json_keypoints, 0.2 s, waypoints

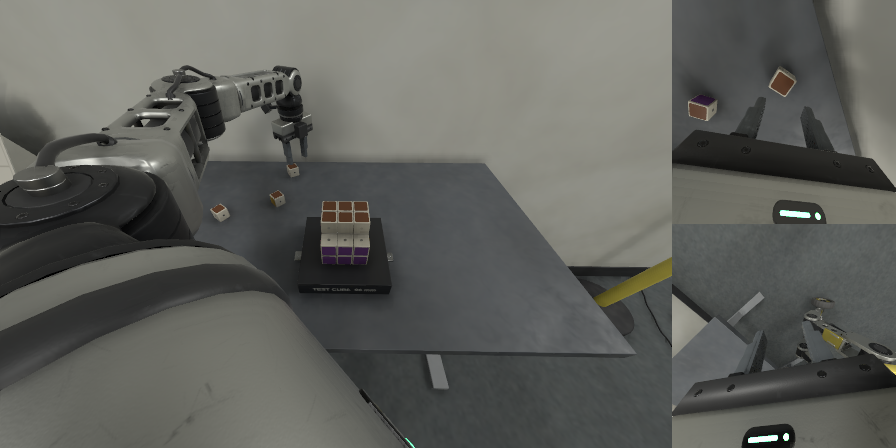R 339 -325 1011, 0 0 -100, -94 -34 0, 51. L 456 603 873, 0 1 -100, 100 8 1, 50. Base. Head 46 47. Camera 96 57 1248, 48 49 -73, 72 -70 0
{"right": {"points": [339.3, -324.5, 1131.2, 372.6, -312.8, 1011.2, 306.3, -337.0, 1011.1]}, "left": {"points": [455.2, 601.9, 993.3, 490.8, 605.5, 873.5, 420.7, 600.1, 873.1]}, "base": [0.0, 0.0, 0.000], "head": [0.798, 0.821]}

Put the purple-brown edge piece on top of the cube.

{"right": {"points": [339.1, -324.6, 1131.1, 372.4, -312.8, 1011.1, 306.2, -337.0, 1011.1]}, "left": {"points": [455.4, 601.4, 989.7, 491.4, 605.3, 870.0, 421.4, 599.8, 869.4]}}
